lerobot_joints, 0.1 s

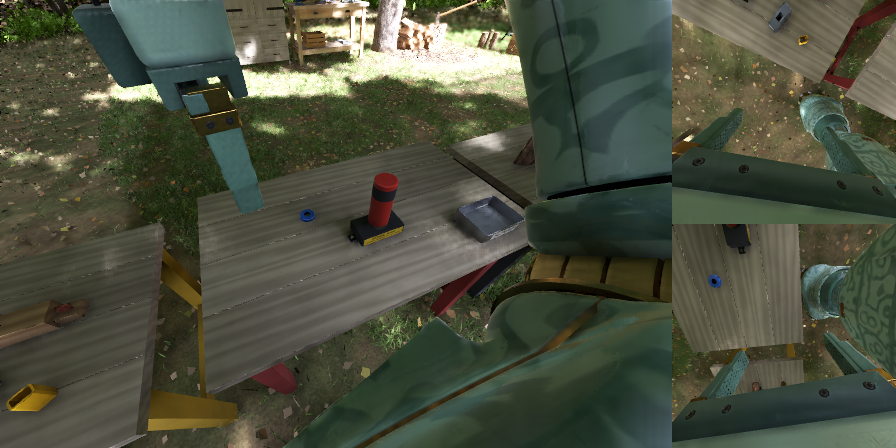R joints 141 25 -92 105 -89 117 -44, 370 -66 405, 0 0 -100, -100 6 0, 106. L joints 126 -8 64 96 -3 149 18, 332 482 446, 0 0 -100, 0 -100 0, 110. Torso joints 280. Base. Head -34 49. Camera 155 -44 532, 54 -37 -75, -56 -83 0
{"right_j1.pos": 140.6, "right_j2.pos": 24.7, "right_j3.pos": -91.7, "right_j4.pos": 105.2, "right_j5.pos": -89.2, "right_j6.pos": 116.6, "right_j7.pos": -43.6, "right_grip.pos": 96, "left_j1.pos": 126.1, "left_j2.pos": -8.1, "left_j3.pos": 64.5, "left_j4.pos": 96.3, "left_j5.pos": -3.0, "left_j6.pos": 149.1, "left_j7.pos": 18.0, "left_grip.pos": 100, "t1.pos": 279.6, "forward.pos": 0.0, "left.pos": 0.0, "turn_left.pos": 0.0, "pan.pos": -34.4, "tilt.pos": 48.8}

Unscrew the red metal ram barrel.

{"right_j1.pos": 139.2, "right_j2.pos": 31.9, "right_j3.pos": -94.1, "right_j4.pos": 110.3, "right_j5.pos": -91.3, "right_j6.pos": 116.0, "right_j7.pos": -16.4, "right_grip.pos": 96, "left_j1.pos": 126.0, "left_j2.pos": -8.2, "left_j3.pos": 64.4, "left_j4.pos": 96.3, "left_j5.pos": -2.9, "left_j6.pos": 149.1, "left_j7.pos": 18.0, "left_grip.pos": 100, "t1.pos": 279.6, "forward.pos": 0.0, "left.pos": -0.1, "turn_left.pos": 0.0, "pan.pos": -34.3, "tilt.pos": 48.8}
